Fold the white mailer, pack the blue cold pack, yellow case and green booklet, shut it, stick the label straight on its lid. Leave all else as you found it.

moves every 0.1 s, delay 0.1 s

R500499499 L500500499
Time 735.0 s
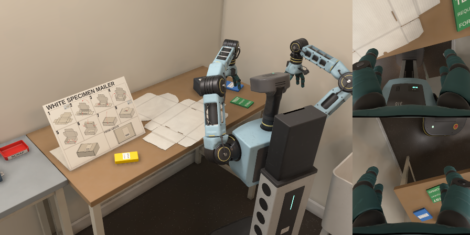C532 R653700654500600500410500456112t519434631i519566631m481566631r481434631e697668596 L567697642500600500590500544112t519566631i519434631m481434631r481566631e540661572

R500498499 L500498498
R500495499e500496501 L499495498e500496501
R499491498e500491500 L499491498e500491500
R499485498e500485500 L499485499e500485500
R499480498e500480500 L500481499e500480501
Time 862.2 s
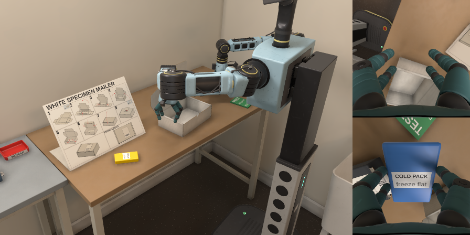C532 R563715686501600501512501401084t519450631i519551632m481551632r481450632e641653692 L494706585500600500405500531059t518538631i519462631m481462631r481538631e500629512

R460498437499477501500
R459498438499477501500e446508487
R457498440500477501500
R455499443500478500500
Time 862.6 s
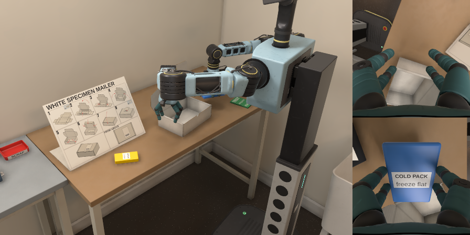C532 R549714666501600500538500408084t519451631i519551632m481551632r481450632e625657689 L494706585500600500405500531059t518538631i519462631m481462631r481538631e500629512

R451499447500478500500
R447499450499478500500
R445500453499477501500
R445500456499478501500
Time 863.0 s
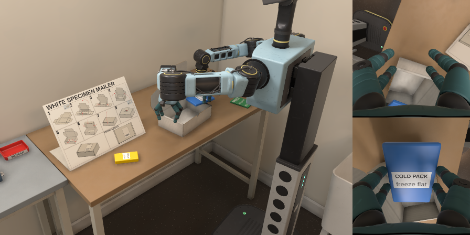C532 R533715648502600500560499420084t519451631i519551632m481551632r481450632e605658680 L494706585500600500405500531059t518538631i519462631m481462631r481538631e500629512

R452499462500481502500
R462499470500485502500
R477499481500490502500
R489499492500495501500
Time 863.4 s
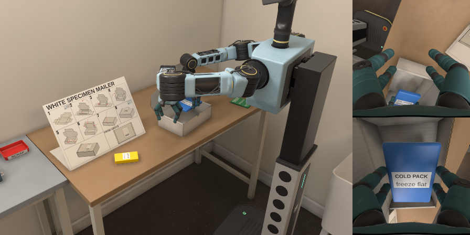C532 R517715636501600500576499435084t519451631i519551632m481551632r481450632e588657666 L493706585500600500405500531059t518538631i519462631m481462631r481538631e500629512

hold
hold
hold
hold
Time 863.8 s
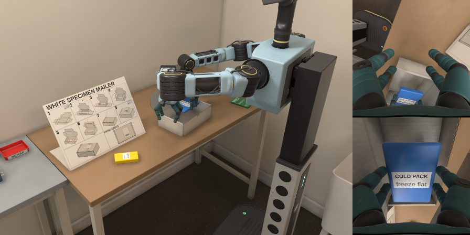C532 R515715635501600500578500437084t519451631i519551632m481551632r481450632e586656663 L494706585500600500405500531059t518538631i519462631m481462631r481538631e500629512

hold
hold
R502499501
hold
R502499501
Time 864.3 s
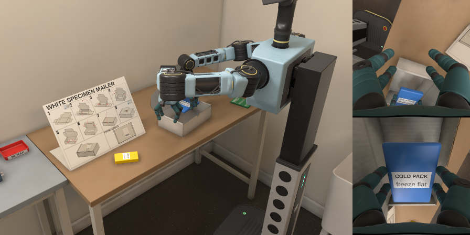C532 R515715635501600500578500437084t519451631i519551632m481551632r481450632e586656663 L493706585501600500405501531059t518538631i519462631m481462631r481538631e500629512

hold
hold
R503512498
R504526497500501500500
R504539497
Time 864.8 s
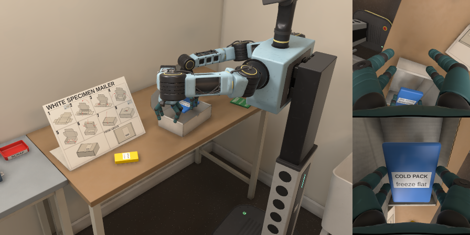C532 R515715635501600500578500437084t519451631i519551632m481551632r481450632e586657663 L494706585501600500405500531059t518538631i519462631m481462631r481538631e500629512

R503544499
R502542500
R501537500
R501529501
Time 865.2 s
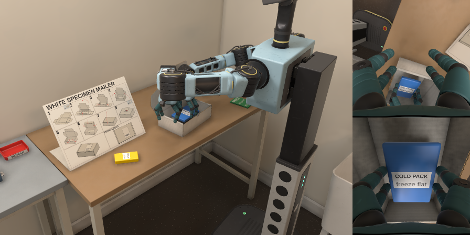C532 R515729634501600500577499436084t519451631i519551632m481551632r481450632e586663660 L493706585500600500405500531059t518538631i519462631m481462631r481538631e500629512

R501522501500500501500
R502513500
hold
hold
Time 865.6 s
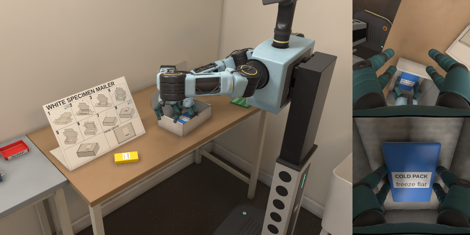C532 R515738634501600500577499436084t519451631i519551632m481551632r481450632e586666657 L494706585500600500405500531059t518538631i519462631m481462631r481538631e500629512

hold
hold
R501502501t500508501i500488501m500488501r500510501 L495502496500492500500t500511500i500488500m500488500r500511500e500499501
R501499501t500499500i500499500m500499500r500499500 L489505492500485500500e501499498
R502488500t500498500i500502500m500502500r500498500 L484507489500479500500i500490500m500490500r500510500
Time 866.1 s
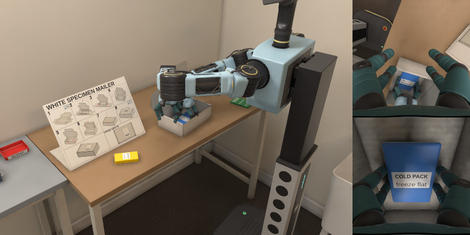C532 R515738634500600500577500436084t519450631i519551632m481551632r481450632e586666657 L493706585501600500405501530063t518540631i519461631m481461631r481539631e500629512

R502474500t500496500i500504500m500504500r500496500e499488510 L482508488500477500500
R502458499t500492500i500507500m500507500r500493500 L482507488500476501500
R503449500t500504500i500496499m500496499r500503499 L482507487499476501500
R506445502t500511500i500490500m500490500r500509499 L483508487499476501500
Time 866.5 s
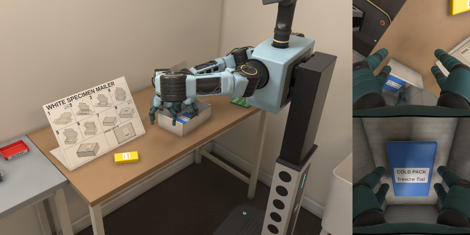C532 R515732634500600500577500436093t519446631i519555632m481555632r481446632e586663660 L487709581501600500400501505081t518549631i519451631m481451631r481549631e500629510

R512445506500501500500t500511499i500490499m500490499r500509499 L482508487500476500500
R526458516500504499500t500510499i500489499m500490499r500510499 L482508488500476500500
R540473527500506499500t500504500i500490500m500490500r500510500 L482507488500476500500
R549486538500508499500t500505500i500495500m500495500r500504500 L483507488500476501500
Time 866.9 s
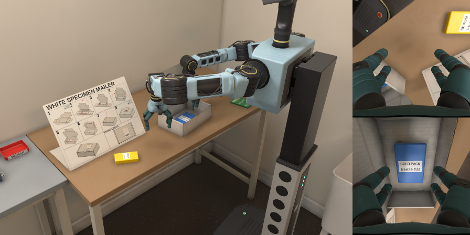C532 R518714636500600500576501435074t519456631i519546631m481546631r481454631e589657667 L481712577501600500403501478081t518549631i519451631m481451631r481549631e501631508

R552492544500508499500t500504500i500495500m500495500r500505500 L483507488500476501500
R551494548500509499500i500496500m500496500r500504500 L482508487500476501500
R548495550500509499500t500508499i500487499m500488499r500512499 L482508487499476500500
R545495553500509499500t500503500i500496500m500496500r500504500e550492528 L482508487499476500500
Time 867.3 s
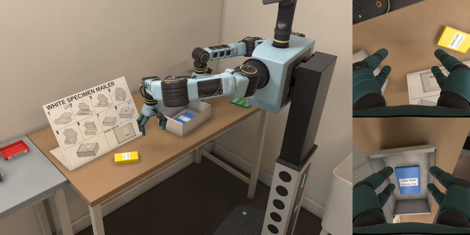C532 R534710649499600501570501429062t519461631i519539631m481539631r481460631e604657680 L474714573501600500412501452081t518549631i519451631m481451631r481549631e502632506

R541494556500509499500t500499500i500501500m500501500r500499500e549489524 L482507487500476501500
R537493559500509499500 L482508488500477501500
R534493560500509499500i500504500m500504500e528492511 L482508487500476501500e499500503
R531493560500508499500e539490511 L482508488500476500500
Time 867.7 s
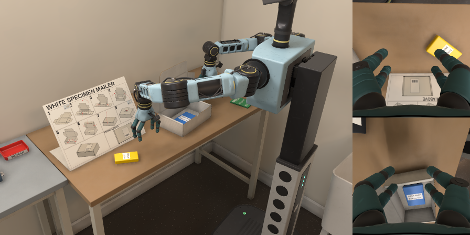C532 R547709667500600500563500422057t519463631i519536631m481536631r481464631e621654689 L468717569501600500429500430081t518549631i519451631m481451631r481549631e502633506

R530493558500508500500e536488509 L482507487500476500500
R526493551500507500500 L482507487500476500500
R521494540500506500500 L482508487499477501500
R513496525 L482508487499477501500
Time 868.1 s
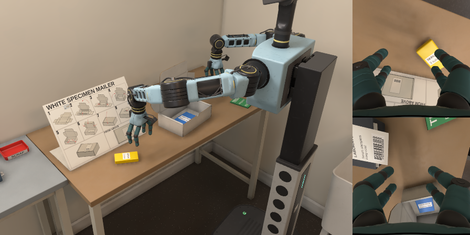C532 R557706686500600500555500417059t519462631i519537631m481538631r481462631e633650692 L462720565501600500451501413081t518549631i519451631m481451631r481549631e501634507

L482508487500476501500
L482508487500476501500
L481508487500476501500
L482508487500476500500
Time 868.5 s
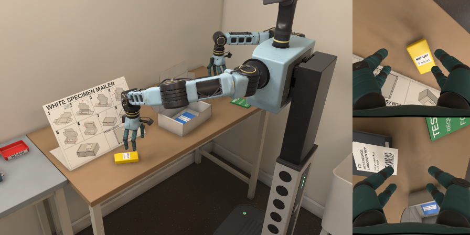C532 R560706692500600500553500415059t519462631i519537631m481538631r481462631e637649692 L455723561501600500476500403081t518549631i519451631m481451631r481549631e501635508

L482508487500476500500
L482507487500477500500
L483507488500478501500
L488504492500485501500
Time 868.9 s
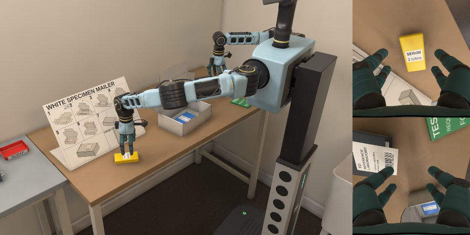C532 R560706692500600500552500415059t519462631i519537631m481538631r481462631e637649693 L449726557501600500504500400081t518549631i519451631m481451631r481549631e500637511

hold
hold
hold
hold
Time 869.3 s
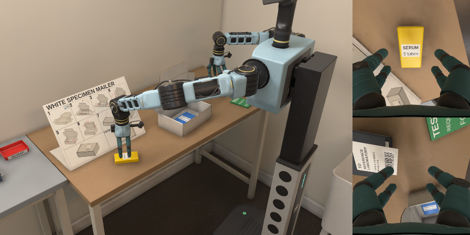C532 R560706692501600500552500415059t519462631i519537631m481538631r481462631e637649692 L445727555500600500517500401081t518549631i519451631m481451631r481549631e500638512

hold
L504509500500499500500t500496500i500505500m500504500r500496500e498501506
L506518500
L507524500500498500500t500496500i500505500m500504500r500496500
L506524500t500497500i500504500m500504500r500496500
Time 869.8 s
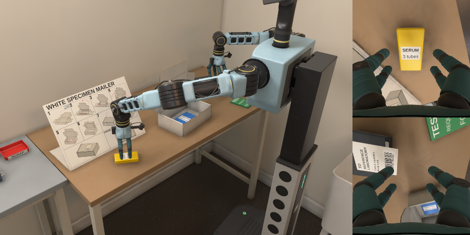C532 R560705692501600500552500415059t519462631i519537631m481538631r481462631e637649692 L446731555501600500518500402074t518545631i519455631m481454631r481546631e499639513

L504521499t500496500i500507500m500506500r500494500
L502519499t500498500i500501500m500502500r500498500
L501512500t500494500i500509500m500508500r500491500
L501506500t500501500i500498500m500499500r500501500
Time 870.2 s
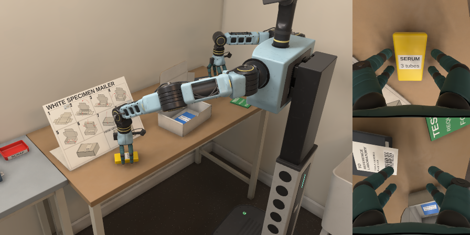C532 R560706692501600500552500415059t519462631i519537631m481538631r481462631e637649692 L447738555501600500519500402067t518542631i519459631m481458631r481542631e499642515

Lt500501500r500501500
Lt500495500i500505500m500505500r500495500
Lt500488500i500512500m500511500r500488500
Li500512500
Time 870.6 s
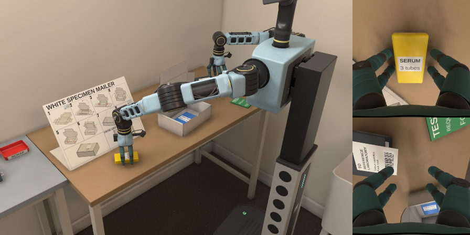C532 R560706692501600500552500415059t519462631i519537631m481538631r481462631e637649692 L447739555500600500519500402061t518539631i519461631m481461631r481539631e499643516

Lt500498500i500503500m500503500r500497500
Lt500494499i500511498m500511498r500490498
Lt500488497i500521495m500520495r500481495
Lt500484496i500525494m500524494r500477494
hold
Lt500486497
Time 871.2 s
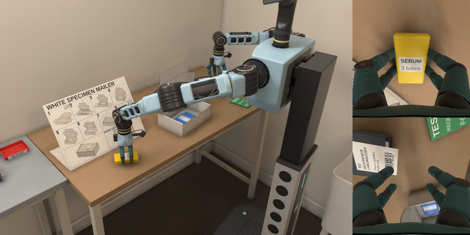C532 R560706692501600500552500415059t519462631i519537631m481538631r481462631e637649692 L447739555500600500519500402050t518533631i519467631m481466631r481533631e499643516

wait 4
L502498500
hold
hold
hold
L502488500
L503477502500501500500
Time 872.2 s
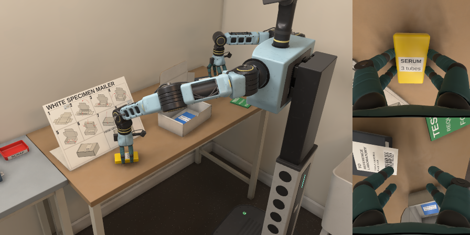C532 R560706692501600500552500415059t519462631i519537631m481538631r481462631e637649692 L447739555500600500519500402050t518533631i519467631m481466631r481533631e499643516

L508468508500503500500
L515465517500505500500
L526469530500509500500e499484498
L535474541500513500500e497485505
